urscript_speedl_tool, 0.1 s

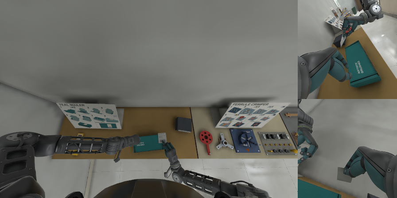R 103 782 -32, -43 41 80, 0 -89 46, 0, tips 15 40 124, 17 50 125, 6 45 63, -10 43 56. L -98 806 -27, 1 100 0, -96 1 -27, 7, tips 15 -31 124, 15 -63 125, 6 -43 75, -10 -40 67. Base. Head 0 69. Camera 1695, 0 93 36, 100 0 0

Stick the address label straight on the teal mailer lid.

speedl(in_tool([0.179, -0.056, 0.051, 0.05, 0.12, -0.04]), a=5) # right
rq_move(255) # right
set_thumb([0.000, 0.000, 0.000]) # right
set_index([0.000, 0.000, 0.000]) # right
set_middle([0.000, 0.000, 0.000]) # right
set_ring([0.000, 0.000, 0.000]) # right
speedl(in_tool([0.000, 0.000, 0.000, 0.00, 0.00, 0.00]), a=5) # left
rq_move(236) # left
set_thumb([0.000, 0.000, 0.000]) # left
set_index([0.000, 0.000, 0.000]) # left
set_middle([0.000, 0.000, 0.000]) # left
set_ring([0.000, 0.000, 0.000]) # left
set_base([0.000, 0.000, 0.00])
set_head([0.00, 0.00])
